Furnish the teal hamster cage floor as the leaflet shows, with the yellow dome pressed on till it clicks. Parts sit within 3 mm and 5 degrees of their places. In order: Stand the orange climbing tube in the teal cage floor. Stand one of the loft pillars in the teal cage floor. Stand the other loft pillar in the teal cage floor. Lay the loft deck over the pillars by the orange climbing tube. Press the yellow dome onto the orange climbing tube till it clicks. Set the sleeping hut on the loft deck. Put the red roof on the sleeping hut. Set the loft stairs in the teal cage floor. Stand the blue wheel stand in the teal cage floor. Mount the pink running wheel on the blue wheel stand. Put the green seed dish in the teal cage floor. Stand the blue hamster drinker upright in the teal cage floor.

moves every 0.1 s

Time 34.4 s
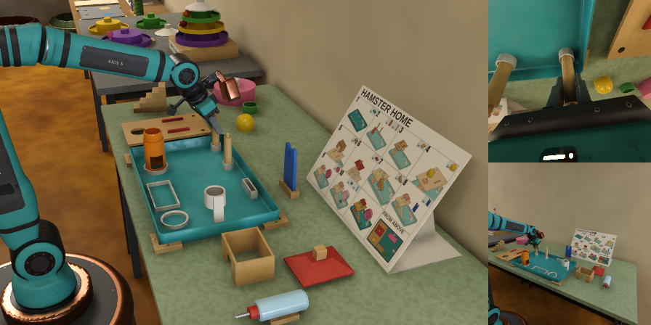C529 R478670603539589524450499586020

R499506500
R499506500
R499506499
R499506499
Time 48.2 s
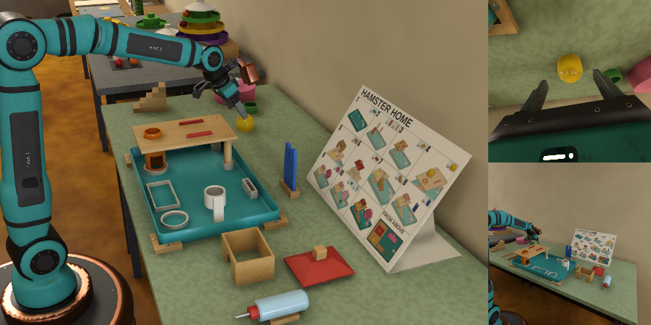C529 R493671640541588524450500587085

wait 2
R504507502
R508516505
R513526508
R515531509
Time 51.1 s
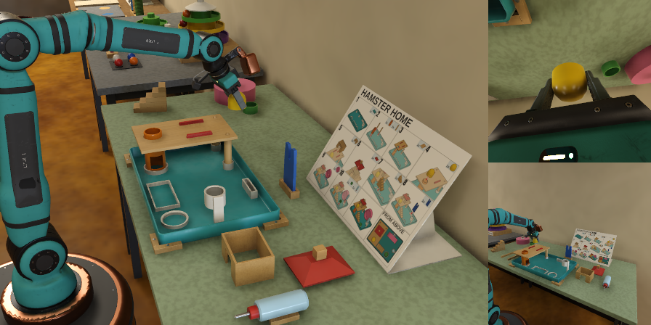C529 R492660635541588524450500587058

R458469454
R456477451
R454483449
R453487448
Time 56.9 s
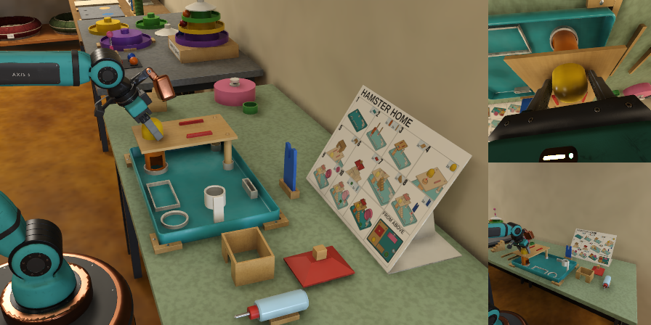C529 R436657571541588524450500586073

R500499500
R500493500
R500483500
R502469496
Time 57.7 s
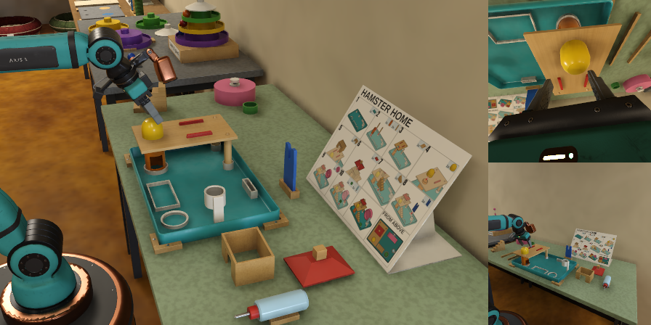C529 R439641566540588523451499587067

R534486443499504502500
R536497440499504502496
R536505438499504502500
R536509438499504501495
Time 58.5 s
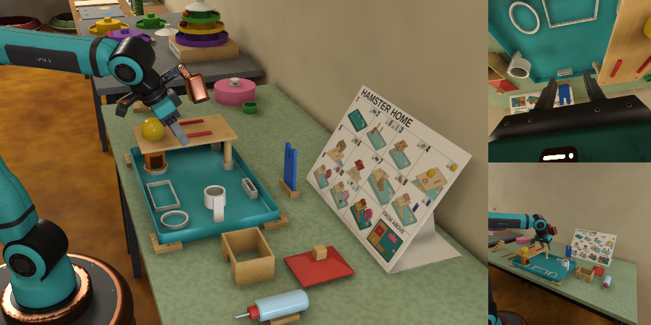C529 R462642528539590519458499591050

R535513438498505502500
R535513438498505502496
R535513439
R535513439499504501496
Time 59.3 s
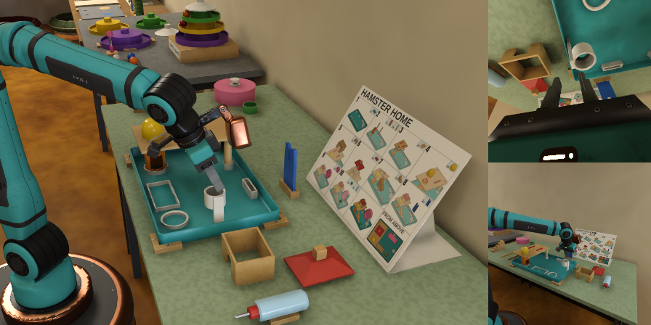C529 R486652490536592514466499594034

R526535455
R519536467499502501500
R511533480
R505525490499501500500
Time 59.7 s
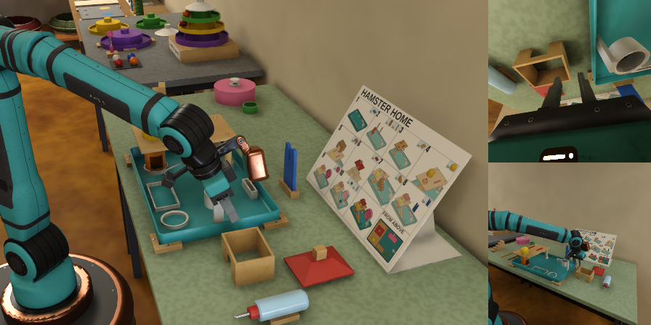C529 R494663477536593512469499595031

R501516496
R499508499
hold
R499501500
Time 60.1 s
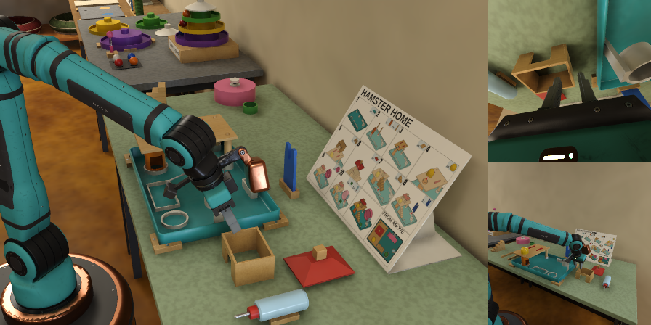C529 R494668476536593512469500595031

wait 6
R498498500
hold
hold
R501505502
R504513503
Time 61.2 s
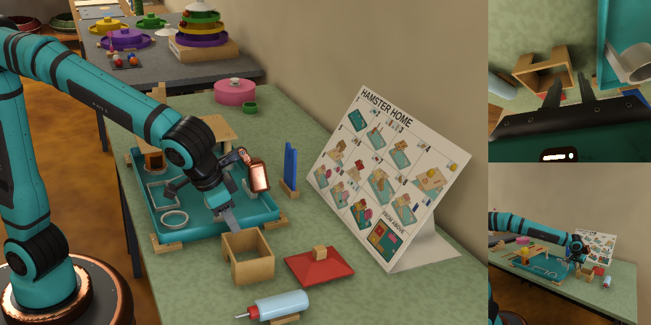C529 R494668476536593511469500595031

R507521505
R509525505
R508522504
R506518503
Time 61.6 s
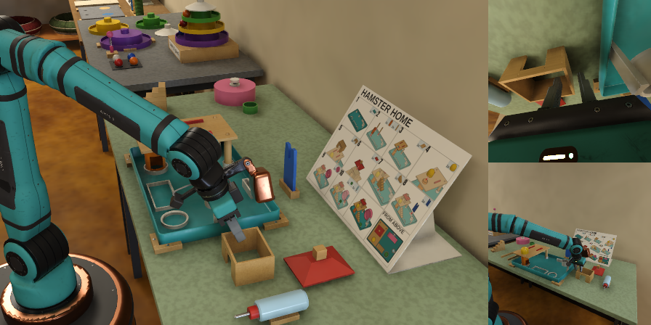C529 R497676478536593511469500595031

R503511502
R501507501
hold
R500500500
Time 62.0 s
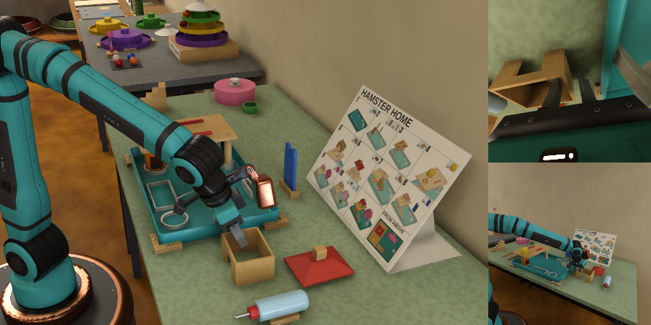C529 R498679478536593511469500595031

hold
R499498500500500500469
hold
hold
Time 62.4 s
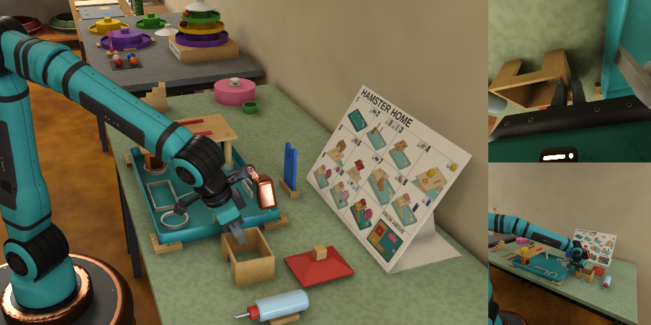C529 R498679478536593511469500595004

hold
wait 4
R499487501
R499474501
R498456504
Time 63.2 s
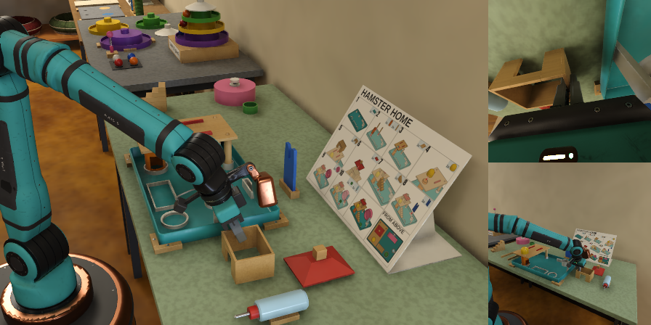C529 R498676479536593512469500595004

R496443507
R494435514
R492433522
R488438534
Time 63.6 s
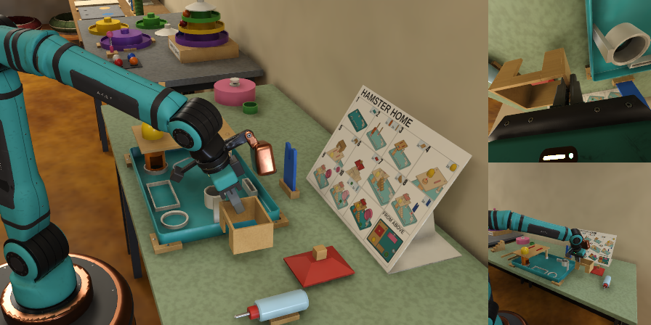C529 R497658482536593511469500595004

R485445543
R481456554
R479467561501499500500
R478480566
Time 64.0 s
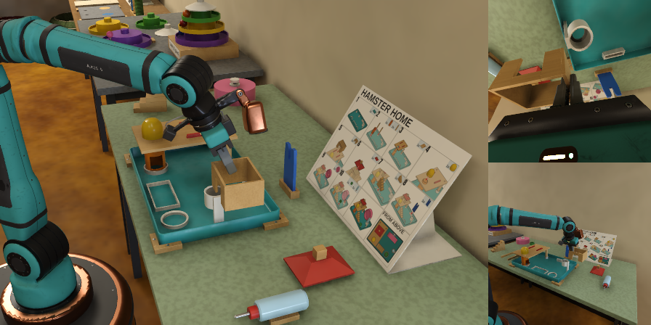C529 R492643498536593511469501595004

R477488568
R476494569501499500500
R476497570
R476498570
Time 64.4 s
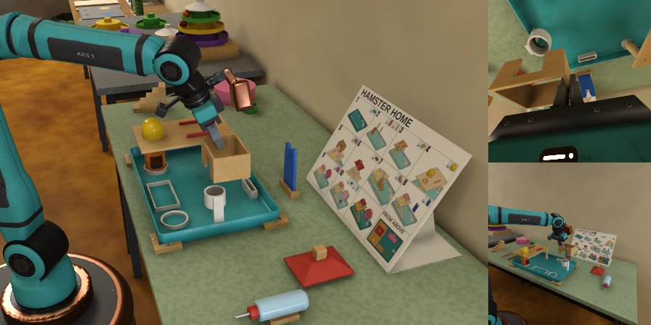C529 R484640520535593512469500595004

R476498570500499500500
R476498570
R477498570
R477499571501498500500
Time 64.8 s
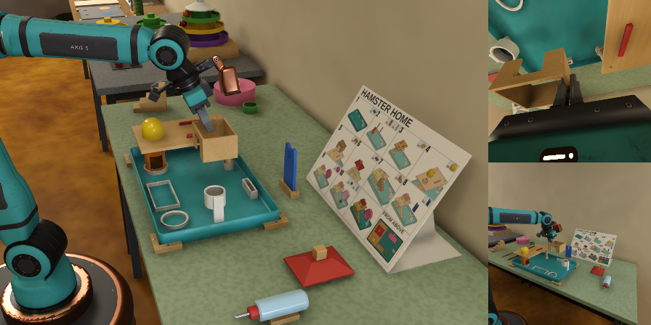C529 R477639542535593511468501595004

R477498570
R477499570
R476499570
R476500570501499500500
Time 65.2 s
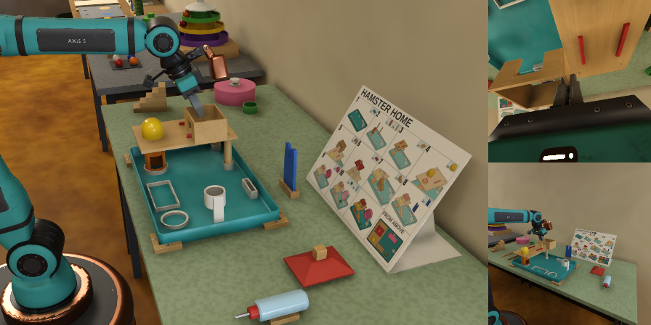C529 R469639564535593512467501594004

R477502570
R478505567
R480509561501499500500
R485514545
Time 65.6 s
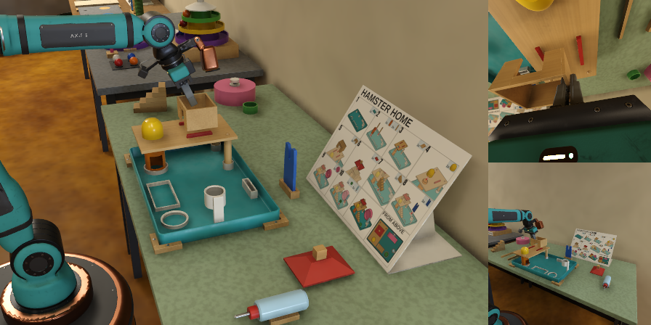C529 R462641586536593512466501594004

R490517528
R495516514
R498512505
hold
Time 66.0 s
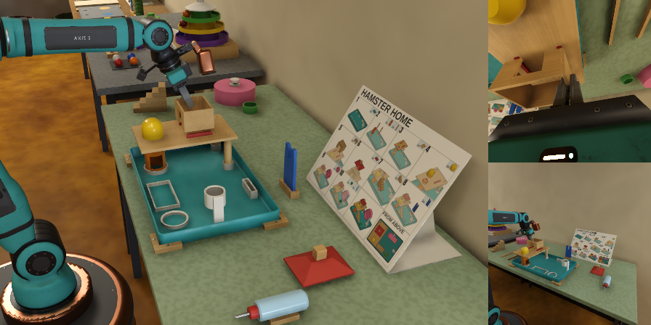C529 R460646593535593513466500594004

hold
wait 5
R500500499
hold
hold
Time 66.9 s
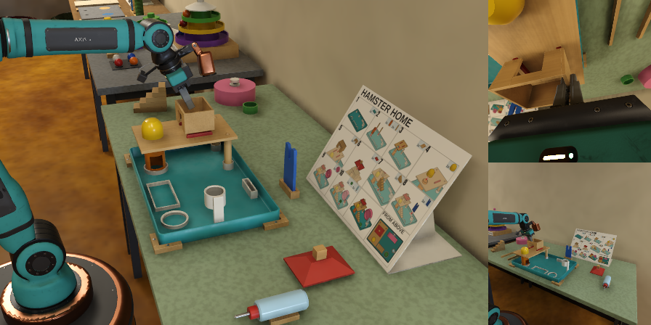C529 R460647593535593513466500594004

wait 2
R499499499
R499500499
R499502499
R499503499
R499504499
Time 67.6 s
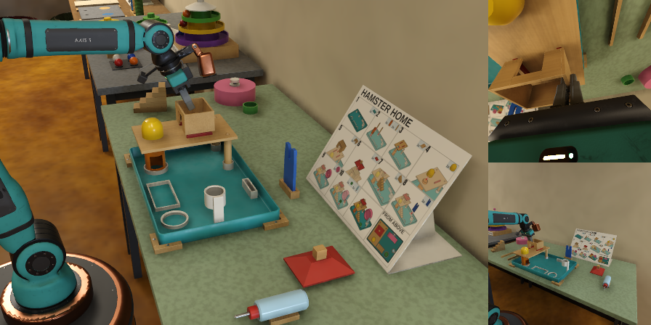C529 R460647593535593513466500594004

R499504499
R499505499
R499505499
R499505499
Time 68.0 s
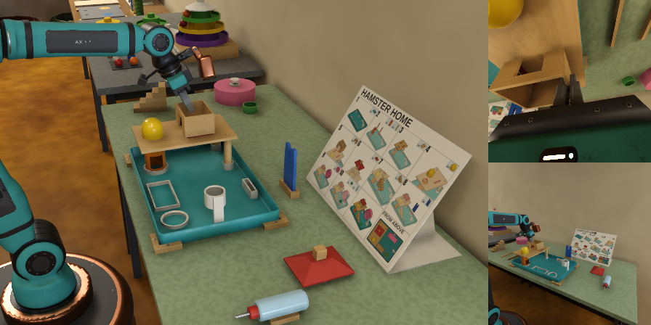C529 R460649593535593513466500594004

R499505500
R499504500
R499503500
hold
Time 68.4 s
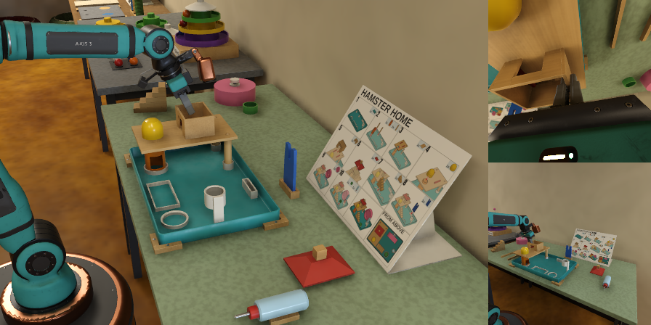C529 R460651593536593513466500594004

hold
R499499500
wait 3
R499499499500500500514
hold
hold
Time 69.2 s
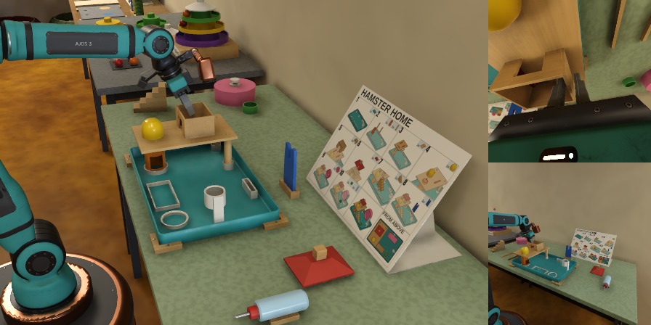C529 R460651593535593513466500594018

hold
R500495499
R500487499
R501474498
R502458494501502500500
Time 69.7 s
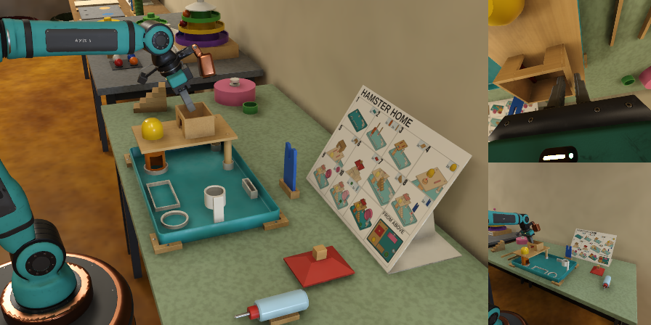C529 R460646593535593513466500594018

R507449486501505501503
R515450472501509503500
R524461459500514504500
R531478447500518504500
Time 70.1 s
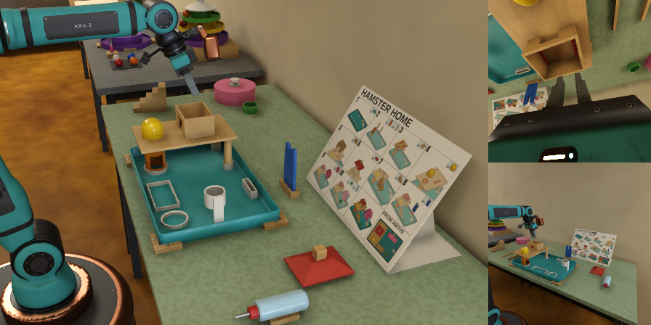C529 R465632584534594510476498597021

R534494441500520504504
R536506438500521504500
R536514438500521504503
R536518439499521503500
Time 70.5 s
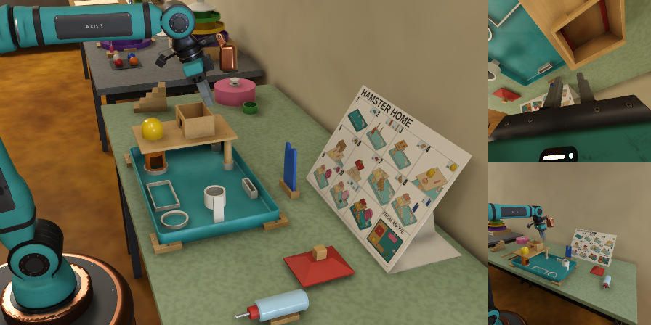C529 R477633565531595504498497600028

R535520439499521503500
R535520439498521502500
R535520439498521502504
R535520439498521502500
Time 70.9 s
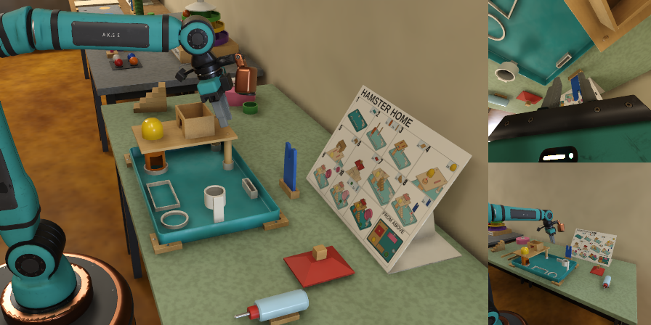C529 R489639546528596496522498598032

R534521439498521502503
R534521439498521501500
R534520439498521500500
R535520440498521500500
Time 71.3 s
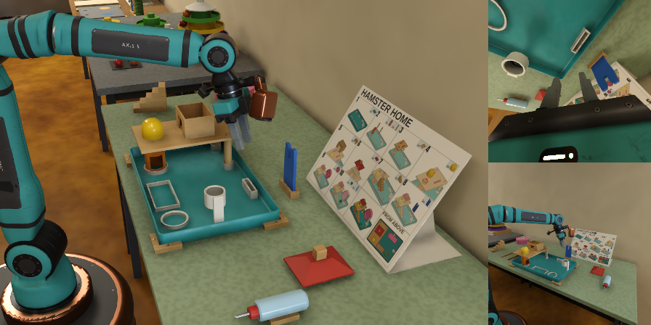C529 R501646527524596489544499590035

R535521440497521500505
R535521440497521500500
R534520440497521499500
R534520439497521498500
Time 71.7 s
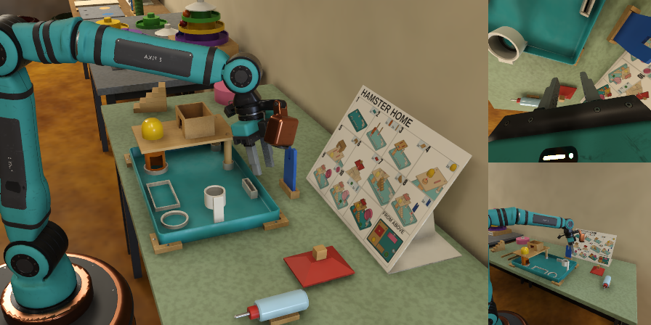C529 R512653508521596482563501577040

R534519440497520498504
R535520440497520498500
R535520440496520498503
R535520440496521497500
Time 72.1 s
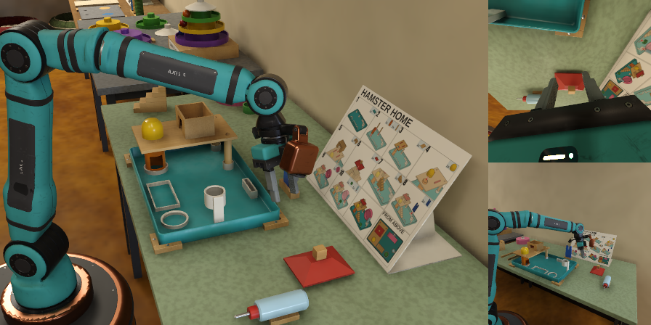C529 R524659489518595475579502561047

R534519441496520497500
R532518444496519496500
R528516451496517497500
R522513461497514497500
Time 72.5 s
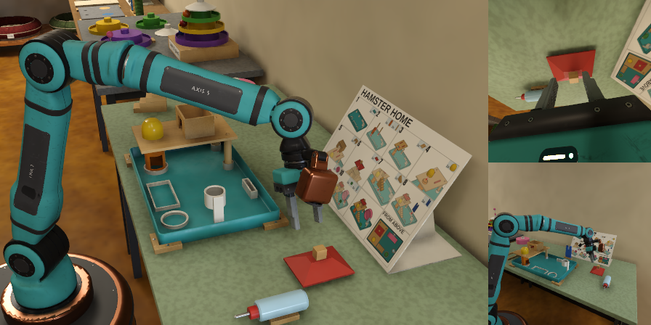C529 R535665471515594468590501543047

R516509472498510498503
R509505483498506498500
R504502490
hold
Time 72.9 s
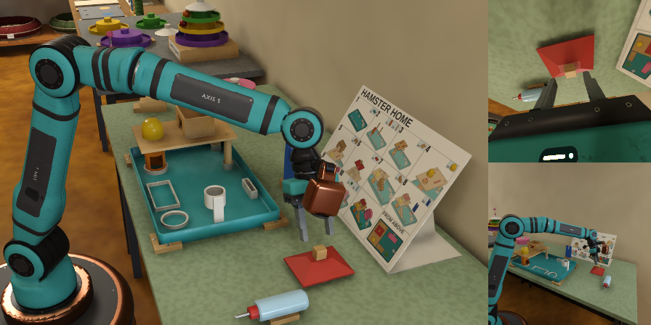C529 R538667465514593465593500537050

R500499498
R500499499500500500500
hold
hold
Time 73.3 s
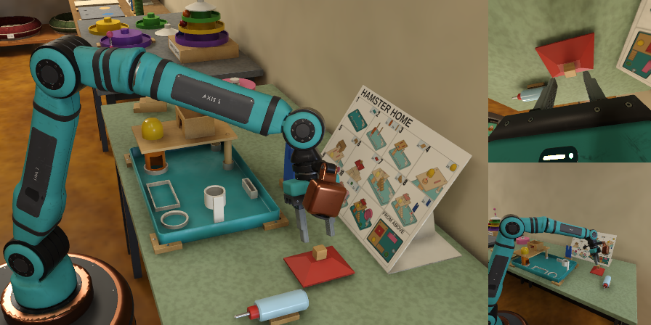C529 R539668465514593465593500537050

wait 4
R498498501
hold
hold
hold
R500507498
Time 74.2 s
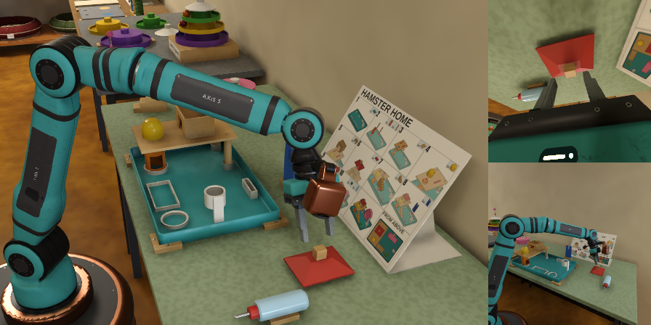C529 R538667465514593465593500537050

R501516496
R502523494
R503522493
R502516495
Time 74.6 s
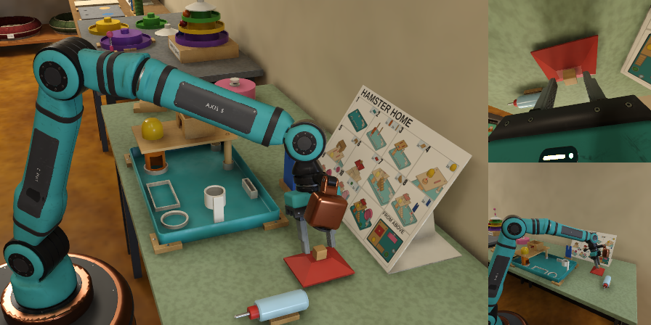C529 R540675463514593465593500537050

R501509496
hold
hold
hold
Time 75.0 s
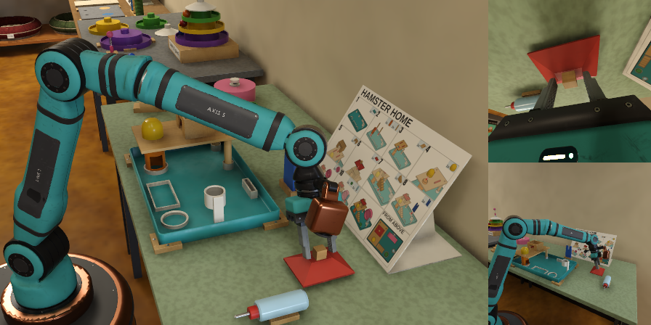C529 R540676463514593465593500537050

R498499500500500500460
R498499500500500500460
R499499500500500500462
R499498501
hold
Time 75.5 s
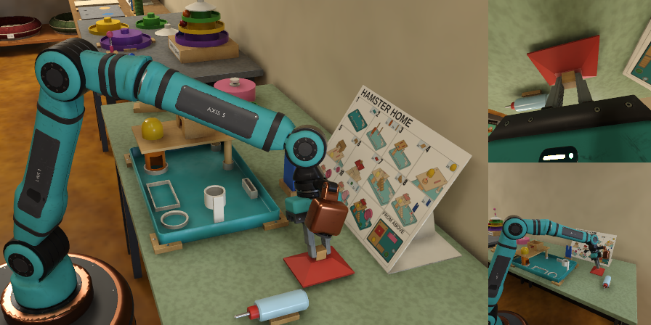C529 R540677463514593465593500537023

hold
hold
R498488501
R497476503500499500500
R492460511501496500500
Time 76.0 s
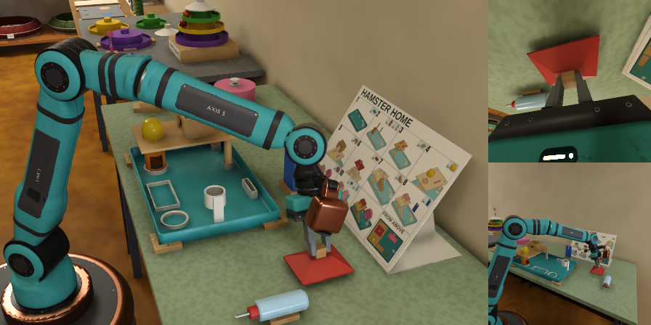C529 R540674463514593465593500537023

R485451521501492501500
R477450534502488502500
R471455544503484503500
R467462551503482503500
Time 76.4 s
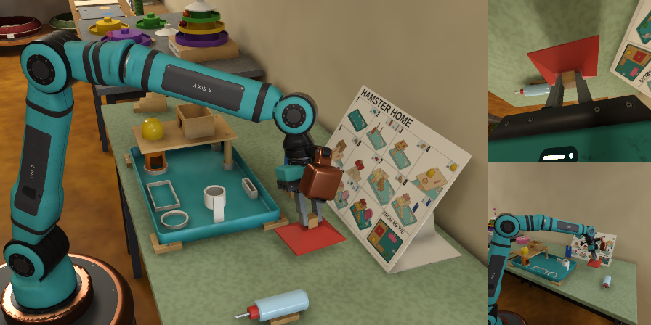C529 R534660472516594468588501547023

R464468555503480503500
R463473558503479503500
R462477559503478502500
R462478560504478502500
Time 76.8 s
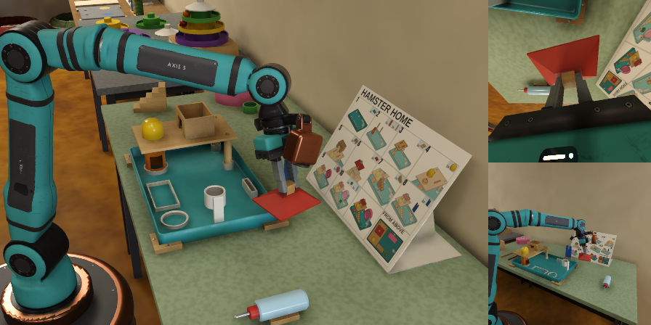C529 R523650490519595475575502566023

R461480559503477502500
R461480560503477502500
R461480560503477501500
R461479560503478500500
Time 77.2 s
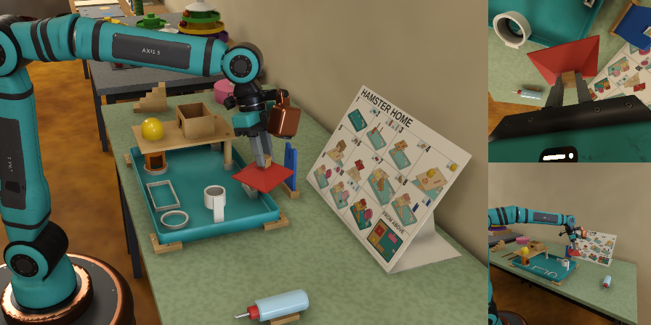C529 R510644509523596483556502583023

R461479560503478500500
R461479560502478499500
R462480560502477499500
R462480560502477499500
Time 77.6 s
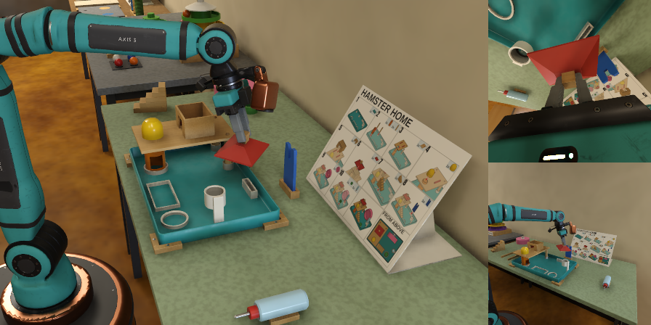C529 R498638528526596491534500594023

R462480560502477498500
R461480560501478498500
R461479561501478497500
R461479561501478497500
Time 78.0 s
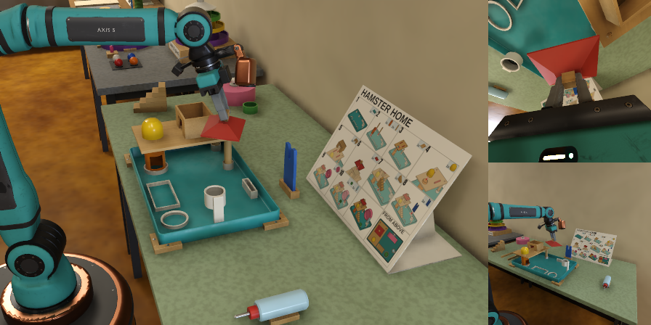C529 R486632547530595498509499600023

R461481560501477497500
R461482560501477496500
R461485560501477496500
R463491558500479495500
